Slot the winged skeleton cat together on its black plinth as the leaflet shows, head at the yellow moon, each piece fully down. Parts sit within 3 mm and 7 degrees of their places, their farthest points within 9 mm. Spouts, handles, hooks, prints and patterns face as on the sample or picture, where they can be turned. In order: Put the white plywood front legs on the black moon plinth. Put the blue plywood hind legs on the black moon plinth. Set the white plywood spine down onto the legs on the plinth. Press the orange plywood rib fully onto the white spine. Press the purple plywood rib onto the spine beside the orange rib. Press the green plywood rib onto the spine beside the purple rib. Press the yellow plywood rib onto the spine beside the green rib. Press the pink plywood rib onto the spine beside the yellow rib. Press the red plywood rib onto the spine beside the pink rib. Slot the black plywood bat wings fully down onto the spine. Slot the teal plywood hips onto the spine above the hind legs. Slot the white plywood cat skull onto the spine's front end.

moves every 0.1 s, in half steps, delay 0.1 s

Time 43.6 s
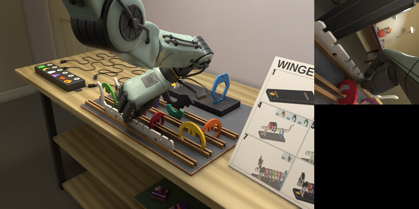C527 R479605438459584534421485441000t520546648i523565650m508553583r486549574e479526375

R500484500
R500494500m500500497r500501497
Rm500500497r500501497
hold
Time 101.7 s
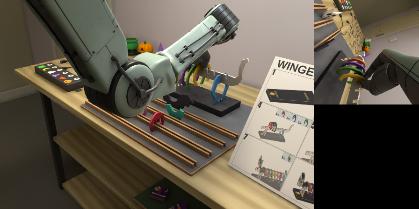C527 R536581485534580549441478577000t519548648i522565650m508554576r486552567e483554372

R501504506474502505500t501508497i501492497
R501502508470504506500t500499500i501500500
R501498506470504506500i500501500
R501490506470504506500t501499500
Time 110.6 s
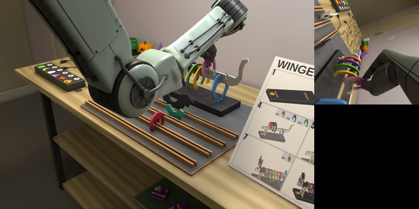C527 R540575481534581548442478579000t518545648i523563650m508554576r486552568e485553371

R500504496504504503500
R502504496505506505500
R502508498
R500512500
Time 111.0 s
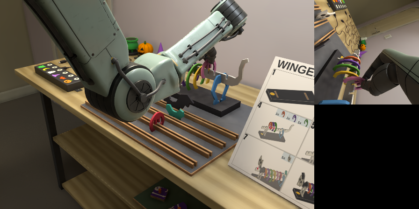C527 R540577480534580549446474580000t519545648i523563650m508554576r486552568e483555369

R498518500
R498522500
R500522500
R500522500
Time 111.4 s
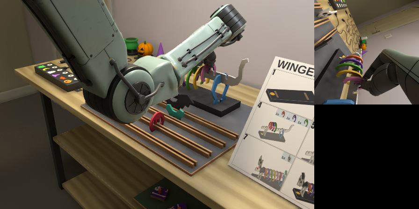C527 R540580480534580549446474580000t518545648i523563650m508554576r486552568e483555369

hold
R500508500500500500500
hold
R500508500t510533485
R500508500498500502500t507525490i504475489
R500508504486500502500t502509497i501491497
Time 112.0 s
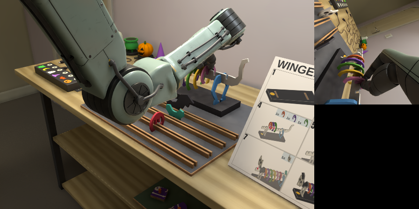C527 R540581480534580550446473580000t518546648i523563650m508554576r486552568e482555369

R501506506474498503500t500499500i499500500
R501504506468500504500i499500500
R501500506468500504500t501499500i501500499
R501490508468500504500t502498500i501499499
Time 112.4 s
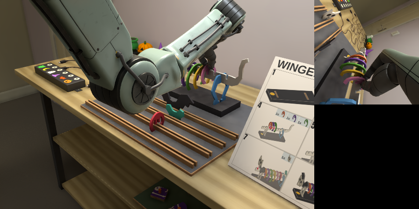C527 R540581481533588535446487583000t516545648i522566651m508554576r486552568e487550377

R501482508468500504500t502496500i500502499
R501476508470498504500t502494500i499511499m500499504r500498503
R501476508472498503500t501494500i497518499m500499507r500497507
R498486504482500502500t501496500m500500507r500497508
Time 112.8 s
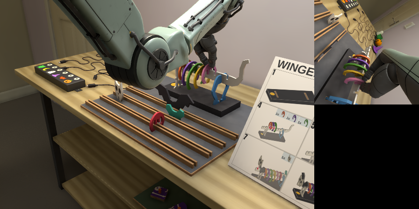C527 R540579481530594516445503584000t518540648i522565651m508554576r486552568e491544385

Rt501500500i499504499m500500505r500498508
Rt500503500i500496500m499501504
Rr500500504
Ri500497501m500500503
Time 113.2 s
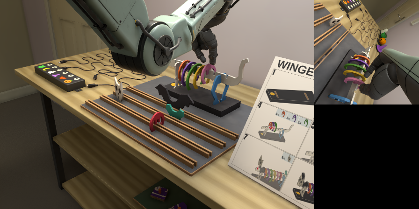C527 R540577482529595509445509583008t519537648i521576650m508553584r487548578e493541389

Rt501499500i500501500m500499504
Rt500502500i500498500
Rt501504500i501495500
Rt500504500i500496500
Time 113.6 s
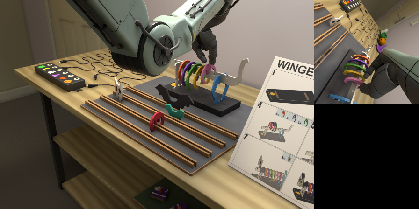C527 R540577482529595509445509583006t519538648i521574650m508553589r487548580e493541389

Rt500504500i500496500
Rt500503500i501495500
Rt500503500
Rt500503500i501495500
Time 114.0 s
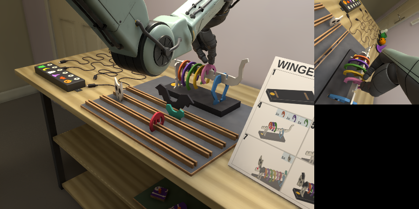C527 R540577482529595509445509583000t520544648i522568650m508553589r487548580e493541389

Rt500504500i500495500
hold
Rt500504500
R500504500t500501500i501497499
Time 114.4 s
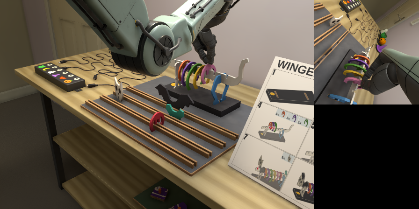C527 R540577482529595509445509583000t520547649i522564651m508553589r487548580e493541389

R500512500t501508497i502490497m500500498r500500498
R500522498t500505498i501493498m500500496r500500496
R502532496t500506498i501493498
R502534496
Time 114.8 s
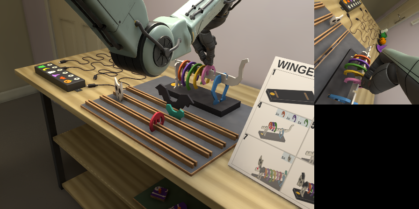C527 R540579482530595509445509583000t519548648i523561650m508553587r487549578e493541389

R502530496i501494498
R501530494
R502530496
hold
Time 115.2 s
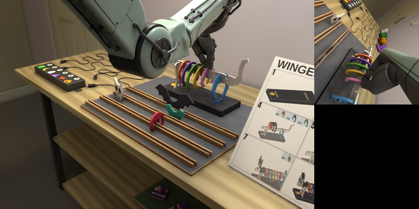C527 R540581481530595511445508583000t518548648i523560650m508553585r487548576e492542388

hold
R502518496
R499504494498500500500t502504499i500498499m500500501
R488486485502498500500t502495500i499508501m500500502r500500502
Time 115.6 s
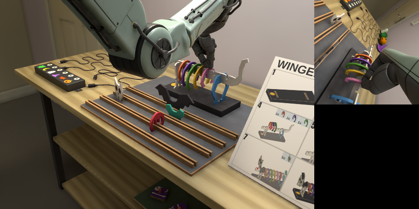C527 R540581481530595510445508583000t518548648i523560650m508553585r487548576e492542388

R472470471508496499500t502488500i498516500m500500504r500500504
R454472451514496498500t501487500i497519501
R440492435516494500500i498513500
R433516426518492500500
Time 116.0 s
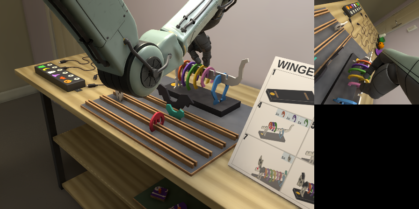C527 R533576474530594518443502582009t519537648i521576650m508553589r487548579e487548381

R430530424518490500500
R430536424518492500500
R430534424520492498500
R430536422520490498500
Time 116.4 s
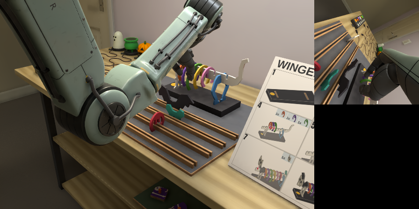C527 R518582458530589533438491578013t519534648i520579650m508553589r487548580e472560360

R430536424518492500500
R435536429516492500500
R444534436514492500500
R460528454510494501500
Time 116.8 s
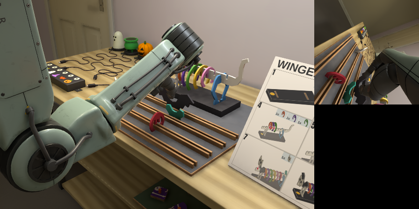C527 R503589442528584547433482572013t519534648i520579650m508553589r487548580e454565339

R475520473506498499500
R489510489
R498504498
hold
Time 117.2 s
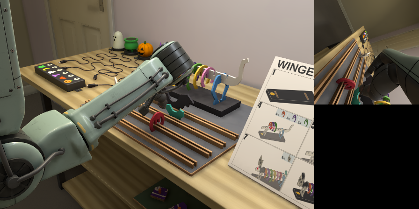C527 R498592437528581551432479570013t519534648i520579650m508553589r487548580e445564331

hold
R500514500500498500500t500501500i500498500
R500528500t501504500i501495500
R500534500i501495500
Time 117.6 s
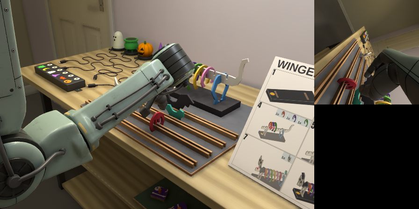C527 R498596437527581551431479570011t519535648i521577650m508553589r487548580e445564331

R500534500t500504500i501494500
R500530498t500503500i501495500
R500522498t499503500i500495500
R500512500t500503500i500495500
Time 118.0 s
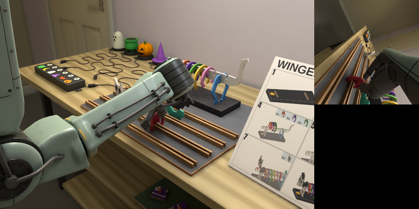C527 R498601437527581551431479570004t520539648i522571650m508553589r487548580e445564331

R500504500t500503500i500495500
Rt500503500i501494500
Rt500503501i501494500
Rt500504501
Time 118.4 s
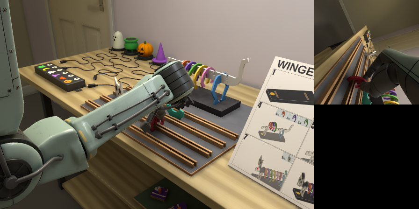C527 R498602437527581551431479570000t520542648i522566651m508553589r487548580e445564331

Rt500505498i501493497
R500500500t502518493i503481492m500500497r500500497
R500492500t504530486i506471485m500500496r500500496
R502480502t505535484i506472484
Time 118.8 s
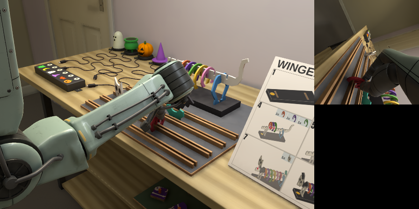C527 R498602437527581551431479570000t519541649i523559650m508553587r487549577e445564331

R509464509502502500500t505539483i506470484m500500496r500500497
R520450518t506536484i507467483m500500496r500500497
R538440532500502502500t506535485r500500497
R554434544500504502500t506533486i507465482m500500496r500501497
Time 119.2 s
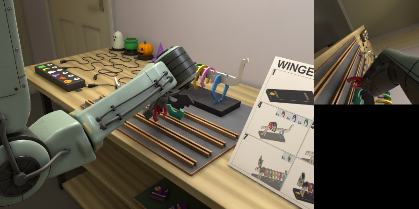C527 R501593440528581552432478570000t518545648i522562650m508553583r487549574e447564333

R561436551500506500500t506534485m500500496r500501497
R565438555502506500500
R569442558502506500500m500500497r500501497
R574450562502508500500
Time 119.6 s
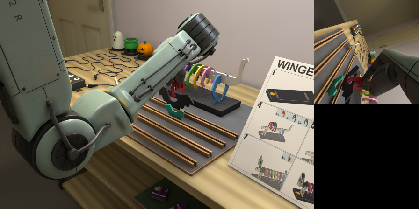C527 R515579452529581551435477573000t518545648i522562650m508553579r487550571e460564345

R574458564502508500500m500501498r500501497
R576462563502508500500
R576470563502508498500
R574482562502508498500
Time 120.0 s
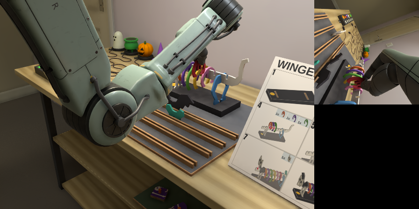C527 R532570466532581550440477576000t518545648i522562650m508554576r486551568e476560359

R559506551
R543524537502504500500
R522530519
R509526505
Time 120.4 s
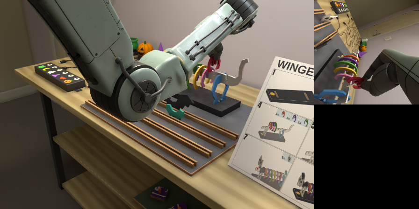C527 R544572476533580549442476578000t518545648i522562650m508554576r486551567e486554369

R500516498t507534485m500500499r500501500
hold
hold
hold
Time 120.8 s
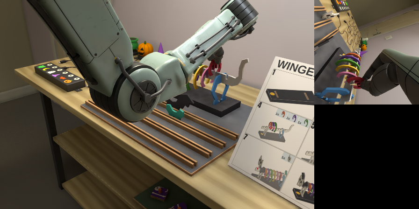C527 R544575476534580549442476578000t518545648i522562650m508554575r486552567e486554369

R500504500500502500500
R500506500
R500510500500502502500
R500514500
R500520498
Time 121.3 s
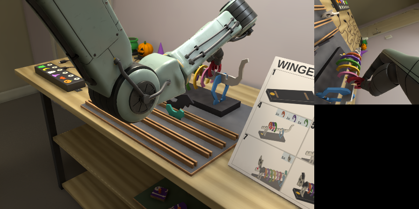C527 R544576476534580549444476579000t518545648i522562650m508554575r486552567e485554368

R500522498t508535485
R500522500
R500520500
R500514500
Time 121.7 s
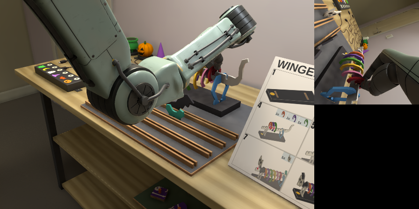C527 R544580476534580549444476579000t518545648i522562650m508554575r486552567e485555368

hold
hold
R500508504486500502500t504518494i503482493
R501506506474500503500t501500500i500499500
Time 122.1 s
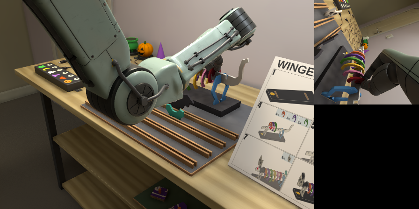C527 R544581476534582547444478580000t518545648i522563651m508554575r486552567e485554369

R501504508470502506500t500499500i500501500
R501500506468502506500
R501492506468500504500t501499500
R501482508470500504500t501499500i500500499
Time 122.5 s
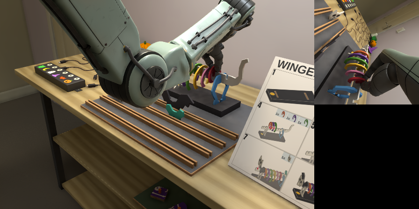C527 R545581476532590529445493583000t517544649i522565651m508554575r486552567e489550375

R499476508470502504500t501495500i500504499m500500501r500500501
R499478506472502503500t501493500i499511499m500500502r500498505
R500486504482500502500t502494500i499510500m500499509r500497508
Rt501499500i499505500m500499506r500497508
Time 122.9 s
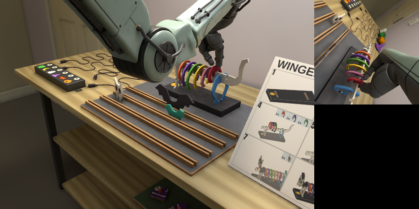C527 R545577477530595510445508583005t519538649i522571650m508554577r487550570e494543385

Rt501502500m500499509r500499507
Rt500503500m500500506
Rt500503500m500500506r500500503
Rt500505500i500496500
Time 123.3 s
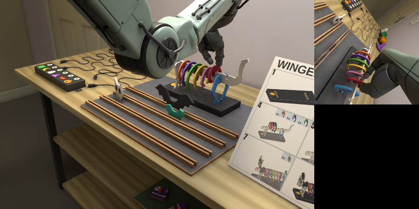C527 R545577477530595509445509583005t520539649i521574650m508552587r487548578e495541387

Rt500505500m500500502
Rt500505500
Rt500505500i501496500
Rt500504500
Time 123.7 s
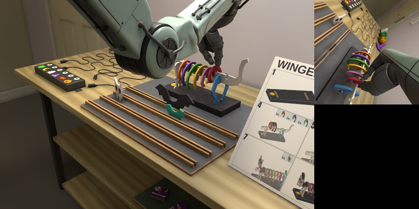C527 R545577477530595509445509583000t520544649i521570650m508552590r487548579e495541387

Rt500505500i501496500
Rt500504500i500496500
Ri500496501
R500504498i500496500
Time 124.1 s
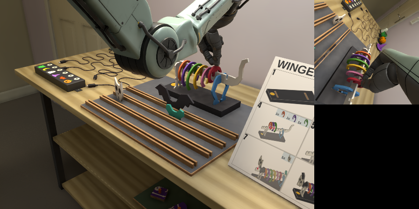C527 R545577477530595509445509583000t520549649i522566650m508552590r487548579e495541387

R500508498t500510497i501492497m500500499r500500499
R500516498t501519493i503482493m500500496r500500497
R500524498t502521492i503481492r500500496
R500528498t503521492m500500496
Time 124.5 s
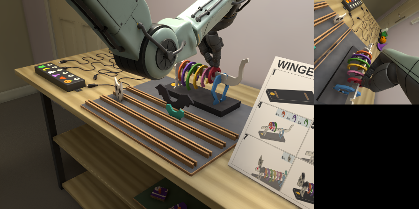C527 R544579477530595509445509583000t518551649i522564650m508553587r487548578e494542386

R500528498t503516495i503486495m500500496r500500497
R500526498t502510497i501492497m500500496r500501497
R500532498t502508498i501495498m500500498r500501498
Rm500500501r500501500
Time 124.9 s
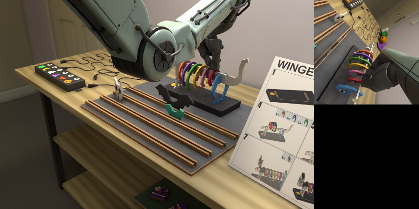C527 R544581477530595510445508583000t518550649i522563650m508553582r487549574e494543386

Rm500500502r500500502
Rm500500502
hold
Rm500500501
R500520498t502503498i500500499m500500502r500500501
R500506498498502502500t502492499i499509500m500500504r500499503
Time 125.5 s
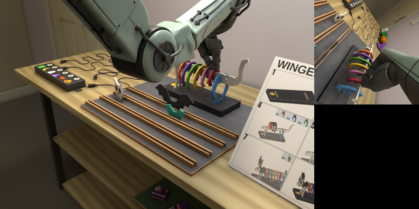C527 R544581476530595510445508583000t518550649i522563650m508552585r487549575e494543385

R496488498500506500500t501484500i498514500m500500504r500499504
R490470499502512498500t501483500i498515500m500500503
R481466496504520498500i498511500r500500502
R475478495506528499500t500496500i499504500m500500501
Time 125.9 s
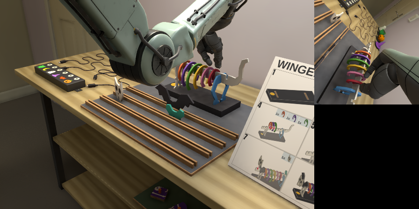C527 R543577476531595509451508587011t519535649i521577649m508552589r487548579e492544385

R475490495506532499500
R475494495504534498500
R475498493504536498500i500499500
R471502491506536497500
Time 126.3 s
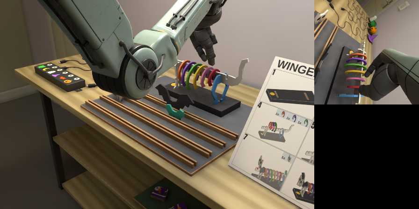C527 R538575475534594504474505597014t519533649i520580650m508552590r487548580e485549381

R473504491506534497500
R473508493506534499500
R473514495504534500500
R475518493504536498500
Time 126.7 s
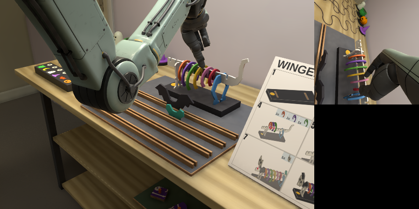C527 R532576473535594499501500600014t519533649i520579650m508552590r487548580e476554376

R475520493506536497500
R473522493506534497500
R473524493504534498500
R475524495504534498500
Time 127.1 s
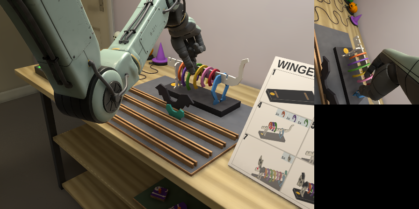C527 R526580471535593493528497596014t519533649i520579650m508552590r487548580e469557372

R473526493506536499500
R473526493506536499500
R473526493504534498500
R475528493504534498500
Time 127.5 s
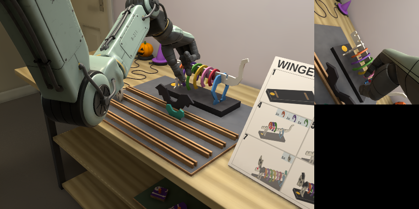C527 R520586469533593487553493585014t519533649i520579650m508552590r487548580e464559371

R475530493506536499500
R475532493506534499500
R477530493504532500500
R479528494504528500500
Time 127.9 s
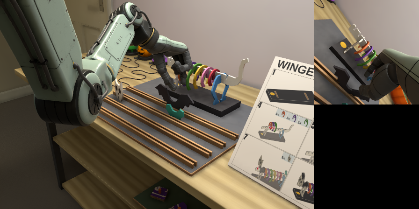C527 R515593467531594483573489568014t519533649i520579650m508552590r487548580e460559371

R485524496502520500500
R492518497500512500500
R496508498500506500500
hold
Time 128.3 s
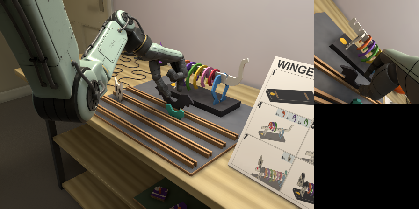C527 R512597466528594480581488557014t519533649i520579650m508552590r487548580e459558373

hold
R500512502t500502500
R500526502t500505500i500497500
R500536500
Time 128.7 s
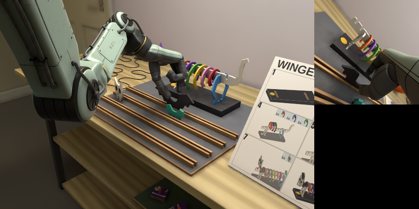C527 R512599467528594480581488557013t519534649i520579650m508552590r487548580e459558373

R498536498t500505500i500497500
R498530498t500504500i500497500
R500520500t500504500i500497500
R500510500t500504500i500496500
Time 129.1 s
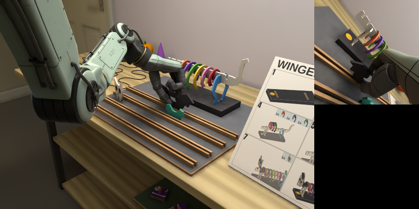C527 R512606466528594480581488557005t519540649i521575650m508552590r487548580e458558373

Rt500504500i500496500
Rt500504500i500496500
Rt500504500i501496500
Rt500504500i501496500
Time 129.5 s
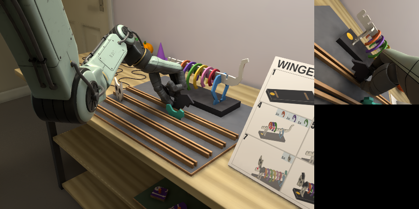C527 R512607466528594480581487557000t520544649i521571650m508552590r487548580e458558372

Rt500505500i501496500
Rt500500499i500496501
R502494500t500504499i500498499
R502486500t501509497i501492497m500500497r500501497
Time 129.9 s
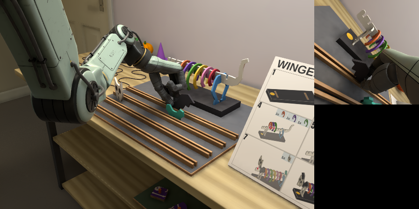C527 R512606466528594480581487557000t519545649i522568651m508552590r487548580e458558372

R500476502t502516495i502487494m500499496r500500496
R500466504500498500500i502486494
R501460510500490498500t502515495i503485495m500500496r500500497
R502460514500482498500m500500496r500500497
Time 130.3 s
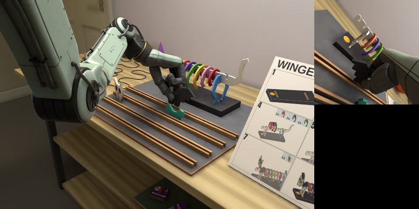C527 R512601467529594481580487558000t519548648i522567650m508552586r487548576e458558373

R500460520500474500500m500500496r500500497
R501460526500468500500m500500496r500501497
R504460530500464500500m500500496r500501497
R504460530502464500500
